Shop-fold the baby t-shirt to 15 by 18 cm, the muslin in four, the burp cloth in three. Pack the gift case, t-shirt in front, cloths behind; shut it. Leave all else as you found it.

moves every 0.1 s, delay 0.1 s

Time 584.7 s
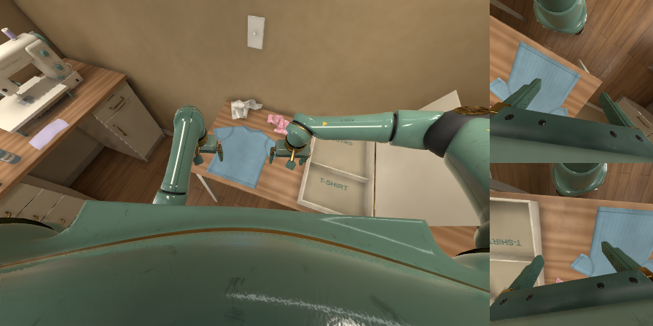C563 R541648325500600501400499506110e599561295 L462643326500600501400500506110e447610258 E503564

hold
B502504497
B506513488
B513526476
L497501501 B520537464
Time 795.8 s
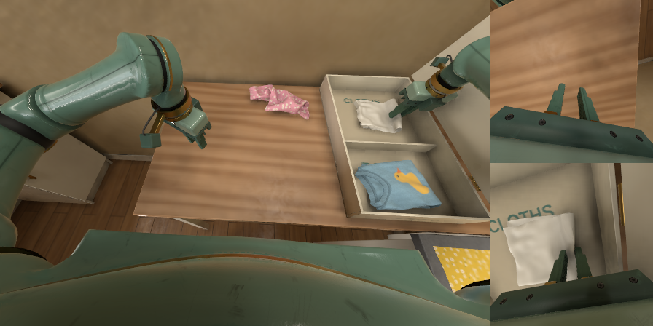C563 R632609351501599516600500494024e623552270 L468593311506600505417502556026e397560296 E503564

R504499500500500495500
R506500498500501494500
R508501498500501492500
R510501499499501491500
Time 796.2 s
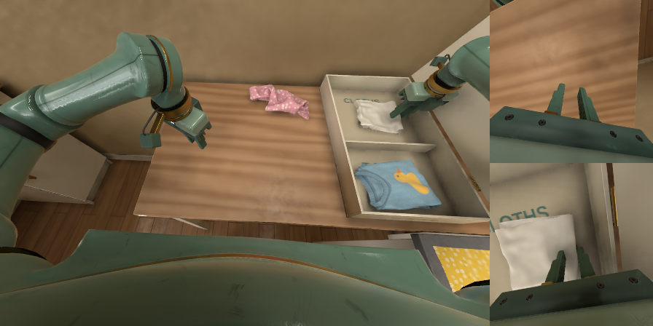C563 R634609351510598515599491493024e623552270 L468593311506600505417502556026e397560296 E503564

R509499499499500491500
R505490499500500494500
R501481498
R499476498e504488498
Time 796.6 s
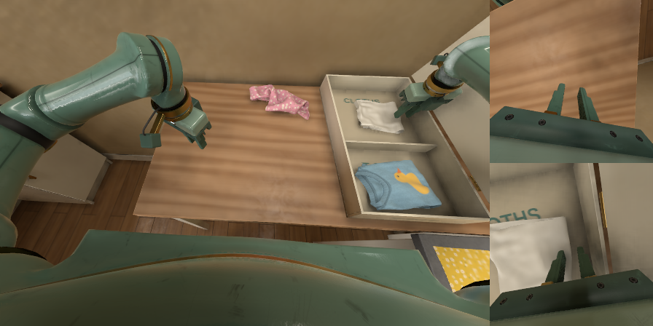C563 R637606350518597515598483493024e624550270 L468593311506600505417502556026e397560296 E503564

R497476498e504487498
R488478496
R478480493499500501500
R473479492499500502500
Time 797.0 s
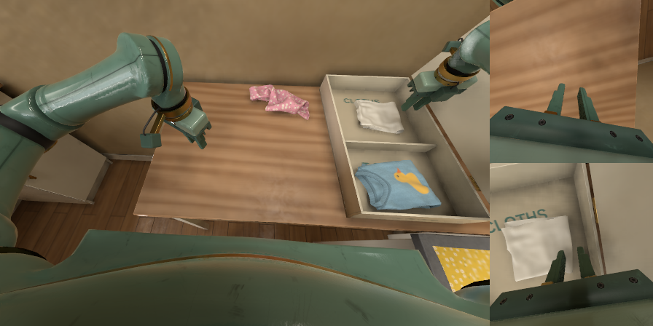C563 R633598349518597515598483493024e625547269 L468593311506600505417502556026e397560296 E503564

R473479492499500502500
R472479492499500502500
R474482493498500502500
R484488495
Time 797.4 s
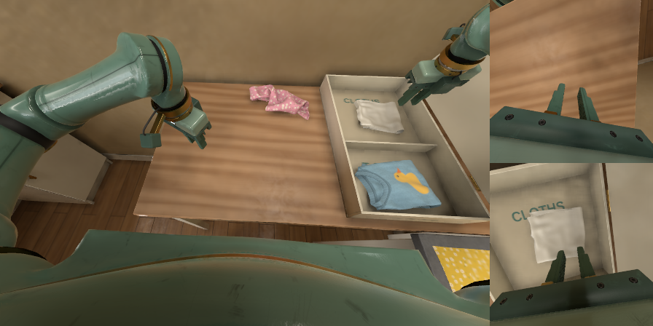C563 R622589346516598514599485493024e627544267 L468593311506600505417502556026e397560296 E503564

hold
R499499499
hold
R498499500500501501500 L500500500
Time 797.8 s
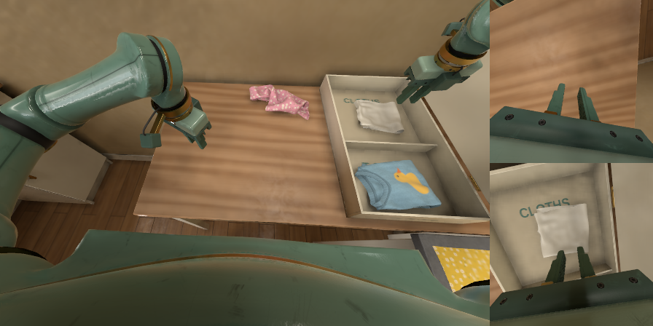C563 R619587345515598513599486493024e626542268 L468593311506600505417502556026e397560296 E503564

R494499500501508502500 L505500504500503500500
R488498500501514503500 L509500507501505500500
R485498499501518503500 L512501509501506500500
R484498499501518503500 L512501510501506500500
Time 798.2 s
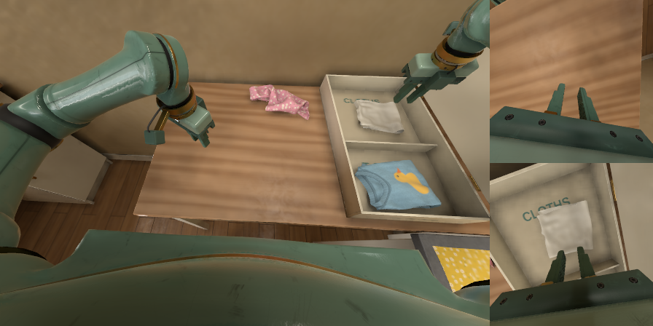C563 R615587345513598512597490477024e626542269 L471593314506600506420501560026e401561297 E503564

R484498499501519503500 L512501510501507500500
R485498500501518504500 L512501510501507500500
R485498499501518504500 L512501510501506500500
R484498499501518504504 L512501510501506500500
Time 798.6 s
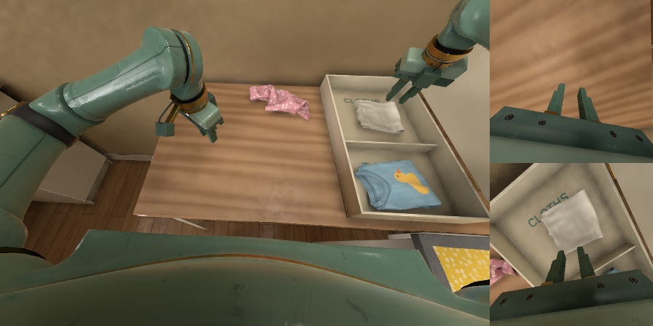C563 R609586345511599510587495452024e625541271 L477594318506600506426501568026e406562300 E503564

R485497499501518503500 L512501510502506500500
R484497499501519503500 L512501510502507499500
R485498499501519504500 L512501509501507499500e514509502
R485498500501518504500 L511501509501506500500e514508502
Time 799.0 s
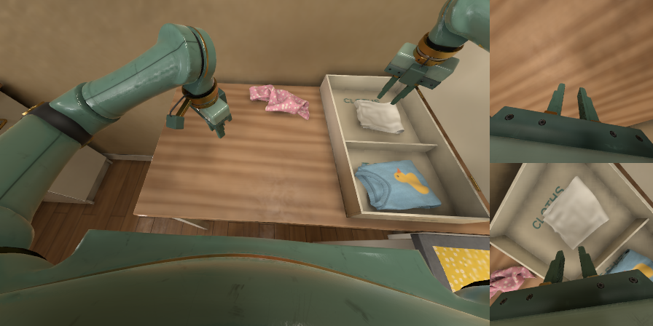C563 R603586345509599509574499433028e624540272 L481594322507599507432500574026e410564301 E503564

R485498499501518504500 L512501509501506500500
R484498499501518503500 L512500510501506500500
R484498499501518503500 L511501510501506500500
R484498499501518504500 L511501510501506500500
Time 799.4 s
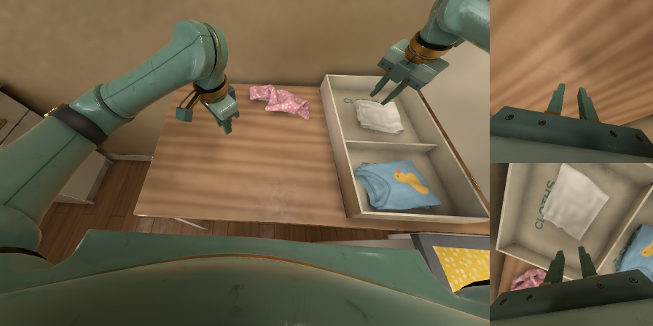C563 R596585345506599509551504414028e622538275 L486595327508599507440499580026e418566303 E503564

R485498499502519504500 L512501510501507500500
R485497499502518503504 L512500509502507500504
R485497499501518503500 L512501509502506500500
R484498500501518504500 L512501510501506500500
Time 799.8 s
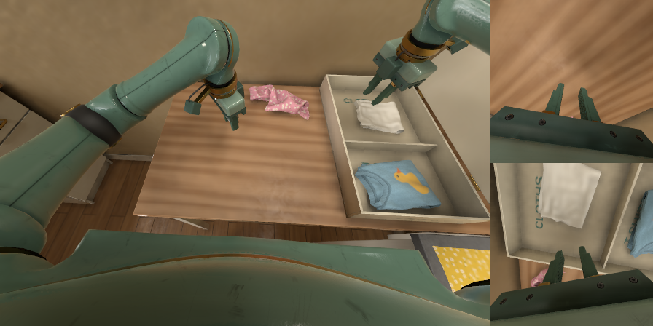C563 R590584345503599510526508404032e621537276 L492596331508599508448497585030e424568304 E503564

R485498500501518504500 L512501510501506500500e516507500
R485498499501518504500 L512501509501507499500
R485500500500518503500 L510502509502507499500
R486503501500519502500 L510502510502506499500e511501501
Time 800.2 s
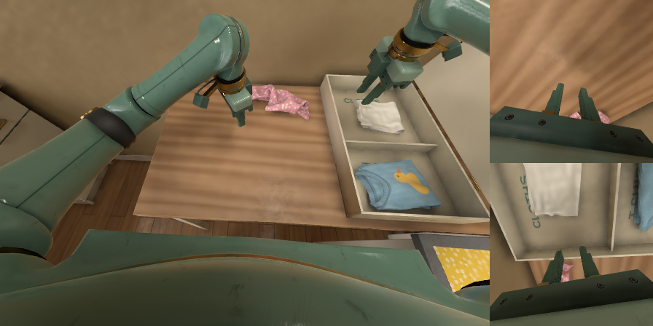C563 R583584345501599510499510401032e620536278 L496596335509599508457497590030e430570304 E503564

R487505502499518502500 L510502510502506500500e510498502
R487505502499518503500 L510502510502507500500e510499502
R487505503499519503500 L510501509502507499500
R486504502499519502500 L509501510502506499500
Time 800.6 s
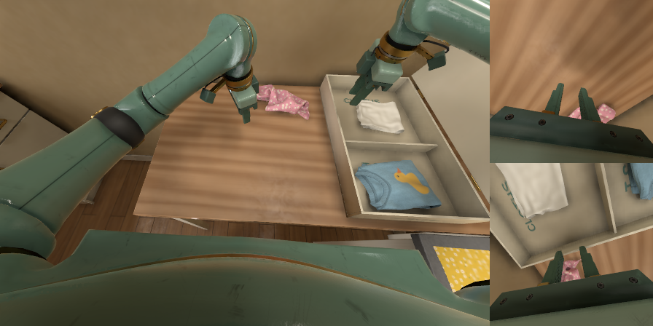C563 R578586346499600509472508404032e617536280 L500597340511599509465495594030e435570304 E503564

R486504502499518502500e493495507 L510502510502506499500
R487505502500518502500 L510503509501507500500
R488505502500518502500 L510502509501507500500
R487505502499519502500 L510502509502506499500
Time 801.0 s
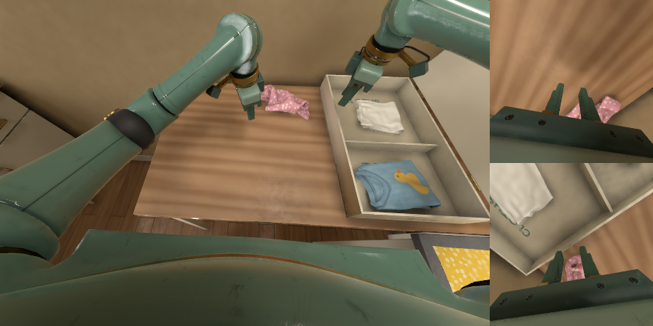C563 R572589347499600508448506415032e615535283 L505599344512599509475494597030e441571304 E503564

R486504502499519503500 L509502510502506499500
R486504502500518503500 L509502509502507499500
R487505502500518502500 L510502509502507499500
R487505502499519502500 L511502509502506499500
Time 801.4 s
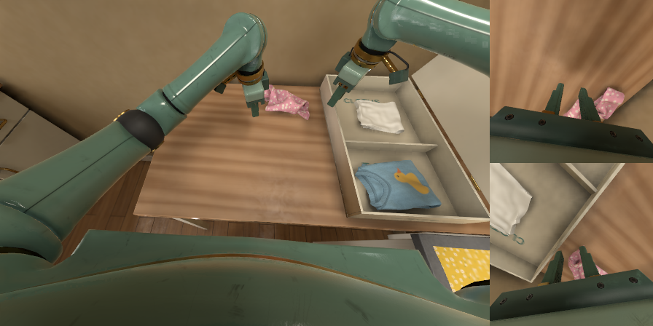C563 R567590348497600508429503430032e613535285 L508600348514599510483492598030e444571304 E503564

R487504502499518502500 L509502510502506500500
R487504502499518502500 L509502509502507500500
R487505502500518502500 L510502509502507499500
R487505503500518503500 L510502510502506499500
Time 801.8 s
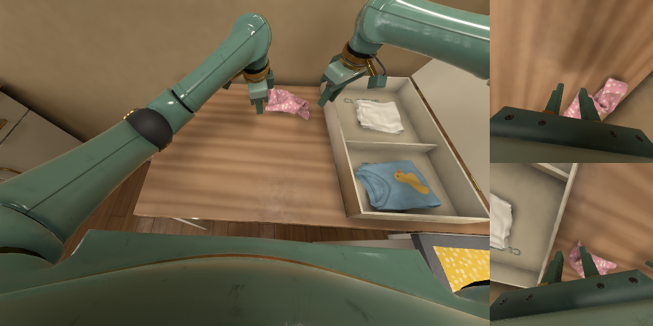C563 R561593350496600507411500454032e608534289 L513601352516598511493490599030e451570304 E503564

R489509503499518502500 L510503511502505500500
R492513504499517501500 L512504512502504500500
R494515504499516501500 L512505513502504499500
R494515504499515501500 L512505513502504499500
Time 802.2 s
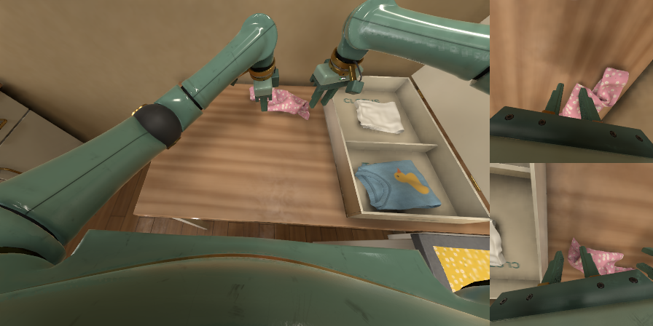C563 R558598351496600507403497477032e605536291 L518603357517598512500488599030e456567304 E503564

R494515504499515501500 L511504513502504499500
R494514504499515501500 L511504512502503499500
R496509502499510501500 L507503507
L503500502501501500500
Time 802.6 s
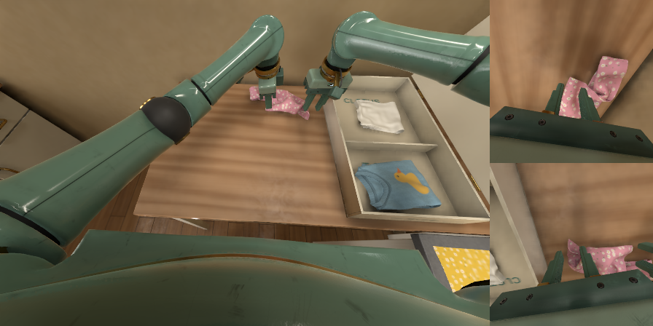C563 R556604353495600505400495497032e602538293 L522605362518598512504487599030e462563304 E503564

hold
hold
hold
hold
R499506500500497499500 L502506500497502498500
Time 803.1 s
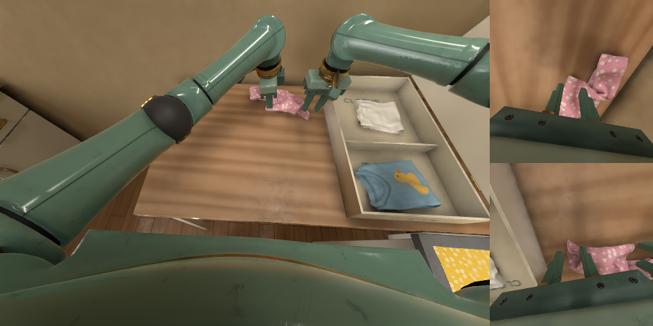C563 R556604353495600505400495497032e602538293 L522605362518598513505486599030e462563304 E503564

R498513500499495497500 L504511501495503497500
R498518501499494496500 L506514502494504496500
R498517501499494496500 L506513501494504496500
R499513500 L503510500496503497500
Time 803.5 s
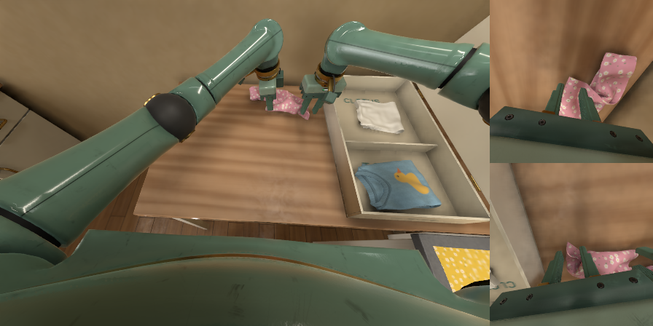C563 R555608353498600504400499492032e600541295 L523609363522597506508492599030e465560304 E503564

R500509499 L501508500
R500508499 L500507500
R500507499 L500506499
R500504500 L500503500
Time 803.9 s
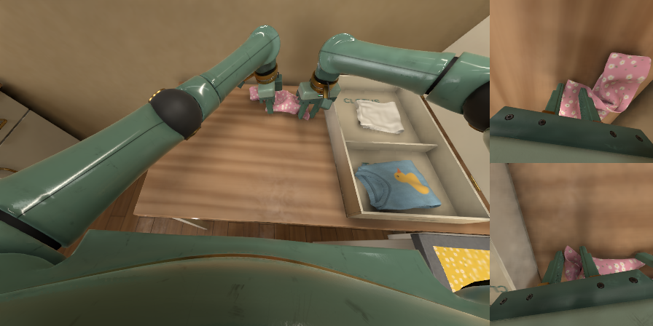C563 R555614354500600503401500488032e598544295 L524613363524597502511495599030e468559303 E503564

hold
hold
L500502500
L499503499
L499503499
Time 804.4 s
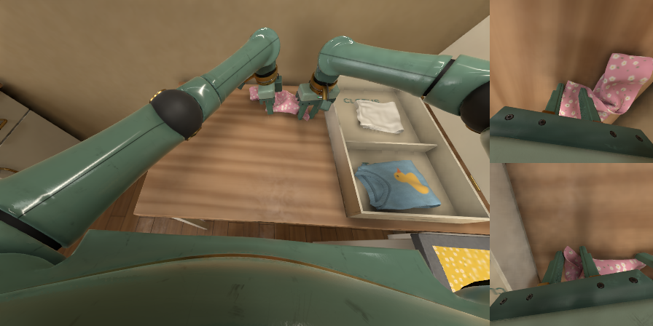C563 R555614354500600504401500488031e598544296 L524614363524597502511495599030e468559303 E503564

hold
hold
R500501500500500500495 L499503500499500500495
R500501500500500500490 L499503501499500500490
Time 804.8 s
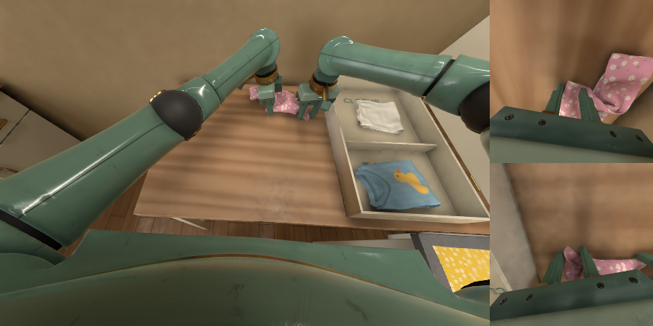C563 R555614354500600504401500488031e598544296 L524614363525597502511495599025e468558303 E503564

R500501500500500500490
R501501500500500499497 L499504501500500501497
L499504502
R501501500500500499496 L499504501500500500497
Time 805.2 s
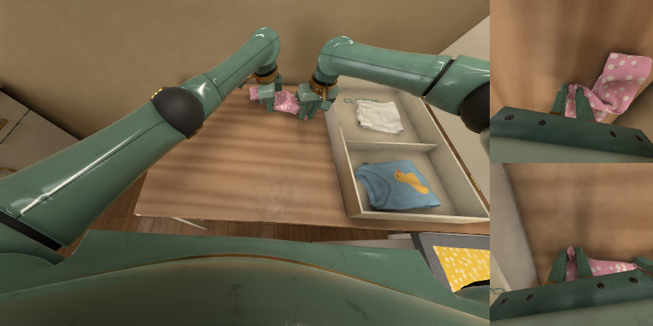C563 R555614354500600504401500488019e598544296 L525614364524597503511495599017e470557304 E503564

L499504501
R501501500500500500496 L499504501499499500496
hold
R502501500500500500497 L500504501499500501497
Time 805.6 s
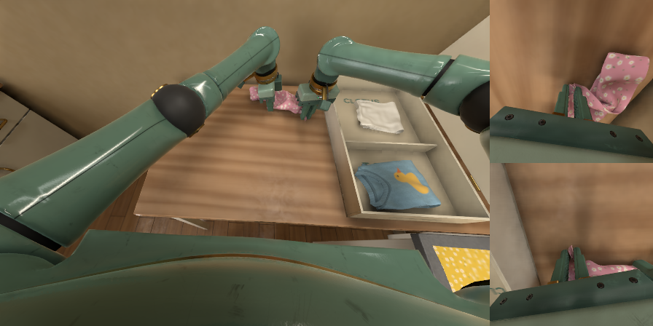C563 R555614354500600504401500488011e598544296 L525614365525597502510495599011e471555304 E503564

L499504502
R502501500500500500497 L499504502500500500497
hold
L499504501
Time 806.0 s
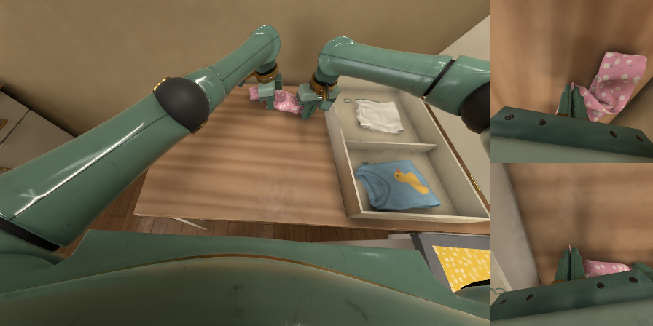C563 R555614354500600504401500488003e598544295 L525614366525597502511495599003e473553303 E503564

L499504502
hold
R501501500500500499490
hold
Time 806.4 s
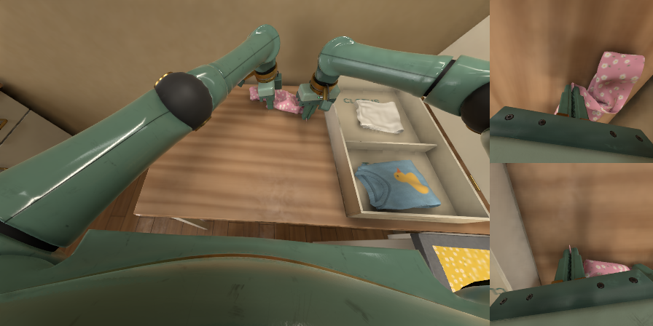C563 R555614354500600504401500488003e598544296 L525614366525597502511495599003e475550303 E503564

hold
R499495500501497502500 L497498499501499500500
R497488501502493504500 L494491497502499500500
R494482501503491505500 L491484496503498500500
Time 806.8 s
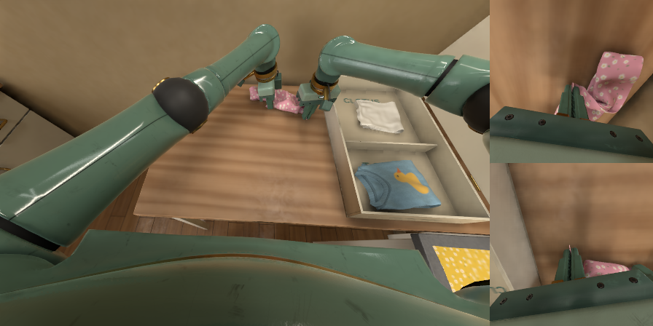C563 R555612353498600505401498484003e599543294 L523612365524597504510493599003e468557303 E503564

R493478500504489505500 L490479494504498500500
R492477499505488505500 L488477493504498500500
R489478498506486504500 L485478492504499499500
R486479496506484502500 L484478491503499499500
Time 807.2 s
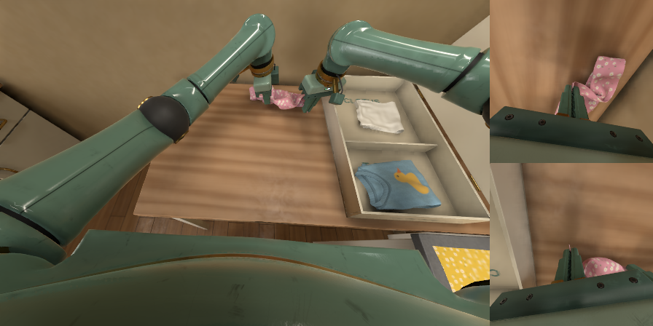C563 R551603354490599511406494467003e603541292 L519603363525596511508487599003e458565304 E503564

R485478496507483501500 L482478491504498500500
R485477496507483501500e504490498 L482478491504498500500
R485478496507484501500 L482479490503499500500
R484478496507484501500 L482478490503499500500
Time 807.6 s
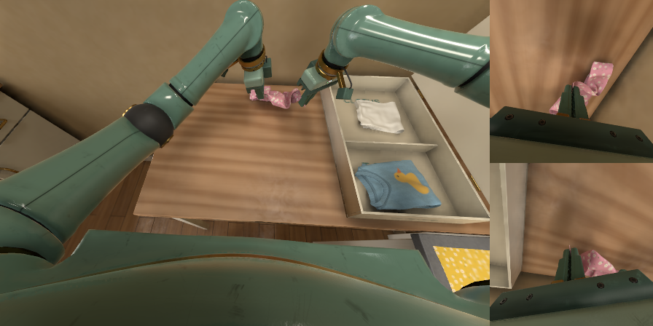C563 R545594352485597518416498445003e605537291 L512594359525595517505481598003e448568305 E503564

R484478496507484501500 L482478491503499500500
R485479496507484501500 L482478491504499500500
R485479496507483501500 L482478491504498499500e482500501
R485478496507483500500 L483477491503498499500e483498501
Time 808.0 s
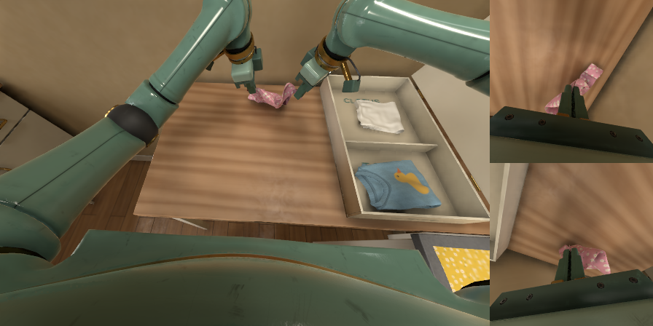C563 R539585351479595524432504427003e606535291 L504585356525594523503476597003e440569305 E503564

R486475496507484498500 L483475493503499500500e482492504
R487474496508485497500 L484473494503500500500e479483506
R487474495508485497500 L484473493503500500500
R488473496508484497500 L485472493503499500500
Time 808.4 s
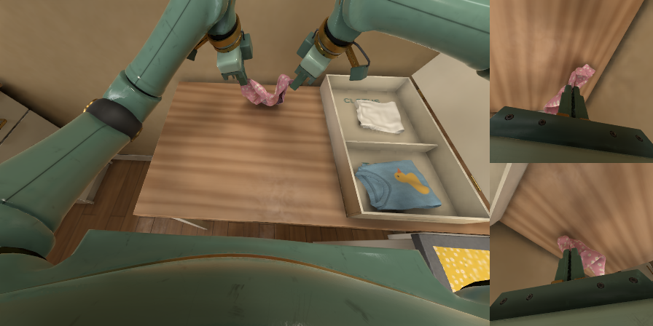C563 R534576349477593529447513416003e605533291 L499577353526593527502472596003e434566306 E503564

R488474495507484496500 L485473493503499500500
R488473496508485496500 L485473494503500500500
R487472495508485496500 L484473493503500500500
R487473495508485497500 L485472493503500500500
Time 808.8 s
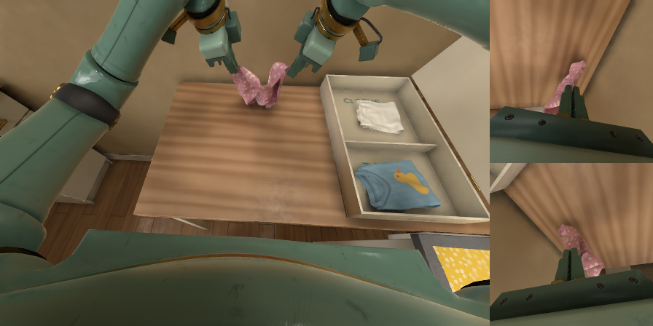C563 R528564347475590535471527408003e604527292 L492564350526591532501466594003e424556308 E503564

R487473496508485497500 L485472493503500500500e485482502
R490477496508486497500 L487476494503500500500
R494485497 L492486496
hold
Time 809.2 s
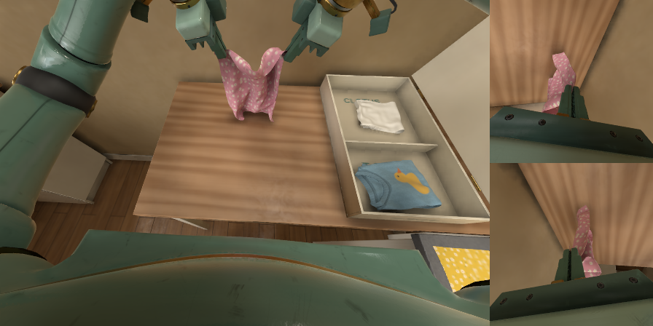C563 R524555346472588539488537408003e602524293 L487555348526590536501463593003e419550309 E503564

R500500500500500500500
hold
hold
hold
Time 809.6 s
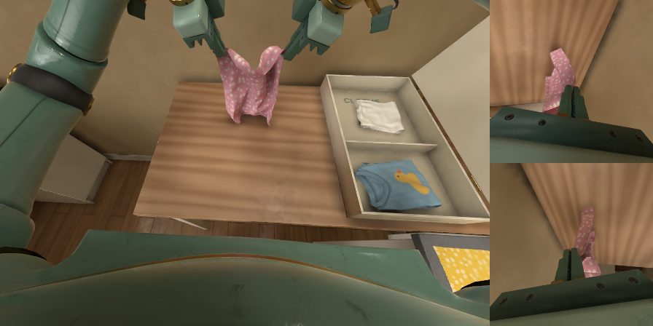C563 R524555346472588539488537408003e602524293 L486555348526590536501463593003e419550309 E503564

L500499499
L501499499
hold
L500499499
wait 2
R502495499 L497495499
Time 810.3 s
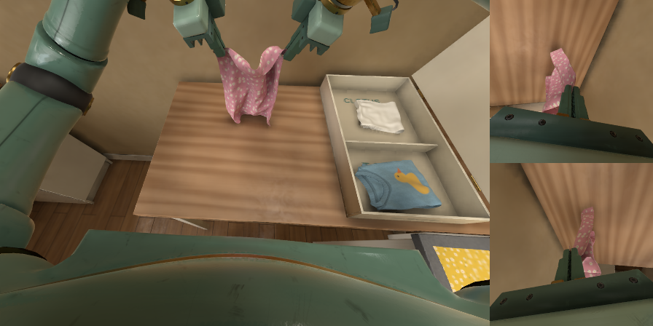C563 R524555346472588539488537408003e602524293 L487555348526590536501463593003e419549309 E503564

R505489497501500500500 L494489498501499500500
R508484496 L492485497502499501500
R509483495501500499500 L492484496
R508484496501500499500 L492484497501500501500
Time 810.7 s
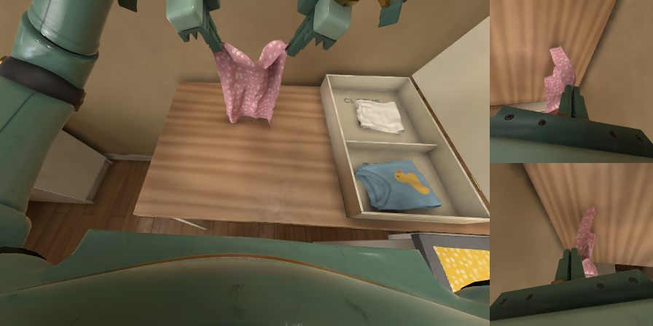C563 R526551345472587539488538408003e604522291 L485551347525590537501462592003e417546309 E503564

R508485496502500500500 L491485497501500501500
R508485496 L491485497501499501500
R509484496 L491484497501499501500
R506488497501500500500 L494488498501500501500
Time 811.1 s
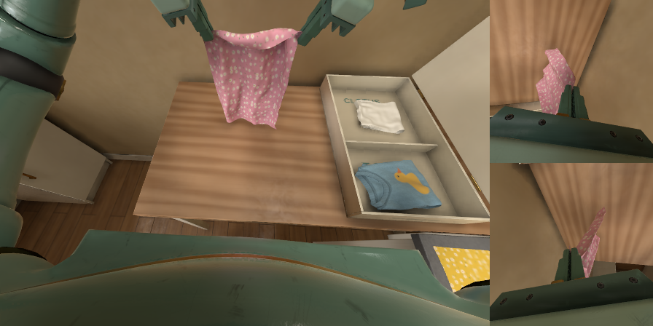C563 R529545343472587541488539409003e606519289 L481545346523589538501460592003e413540308 E503564

hold
hold
hold
hold
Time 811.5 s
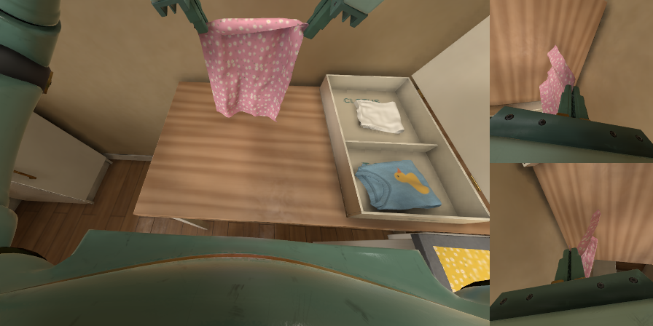C563 R531542343472586542488540409003e607518288 L480542346523589539501460591003e412537308 E503564

hold
hold
hold
hold
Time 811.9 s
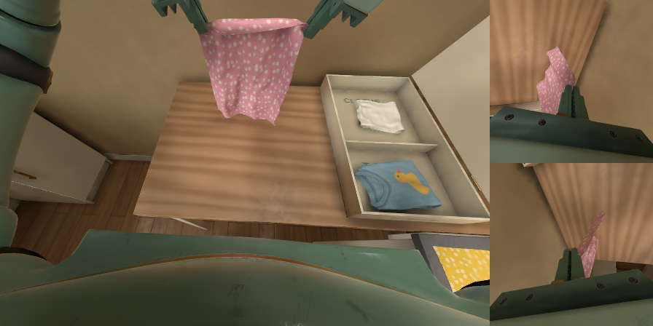C563 R531542343472586542488540409003e607518288 L480542346523589539501460591003e412537308 E503564

hold
hold
hold
hold
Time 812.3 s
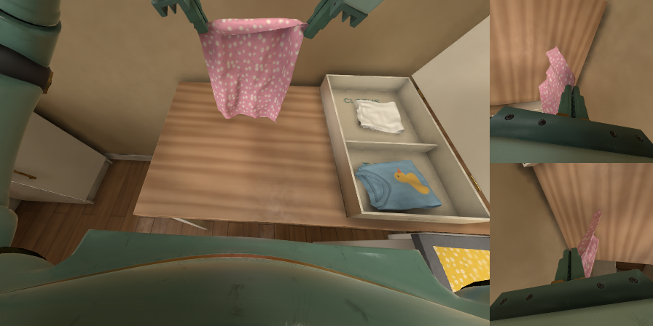C563 R531542343472586542488540409003e607518288 L480542346523589539501460591003e412537308 E503564

hold
hold
hold
hold
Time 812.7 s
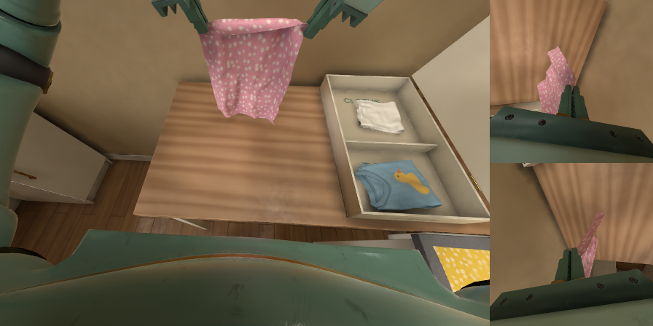C563 R531542343472586542488540409003e607518288 L480542346523589539501460591003e412537308 E503564

hold
hold
hold
hold
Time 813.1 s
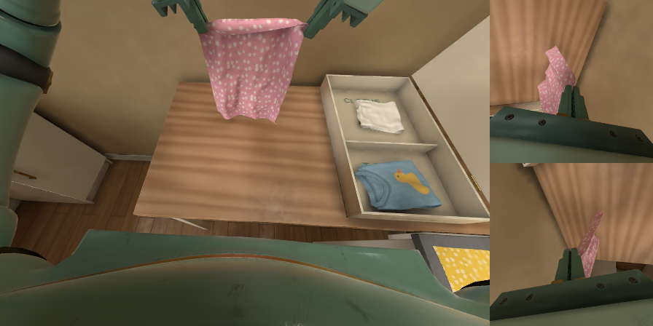C563 R531542343472586542488540409003e607518288 L480542346523589539501460591003e412537308 E503564

hold
hold
hold
hold
